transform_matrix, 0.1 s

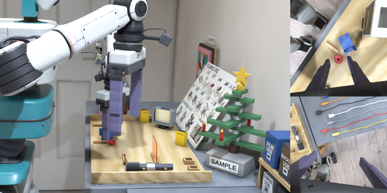R 330 -389 253, 0 0 -100, -42 -91 0, 128. L 339 79 51, 0 0 -100, 72 69 0, 51. Base. Camera 219 -1315 535, 16 96 -24, 99 -15 5
right matrix: 0.907 -0.422 0.000 0.330 -0.422 -0.907 -0.001 -0.389 0.000 0.001 -1.000 0.253; gripper: 0.128
left matrix: -0.693 0.721 0.002 0.339 0.721 0.693 -0.001 0.079 -0.002 0.001 -1.000 0.051; gripper: 0.051
base: 0.000 0.000 0.000

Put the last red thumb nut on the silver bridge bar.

right matrix: 0.907 -0.422 -0.001 0.330 -0.422 -0.907 -0.001 -0.389 0.000 0.001 -1.000 0.253
left matrix: -0.694 0.720 0.001 0.339 0.720 0.694 0.000 0.079 -0.001 0.001 -1.000 0.049
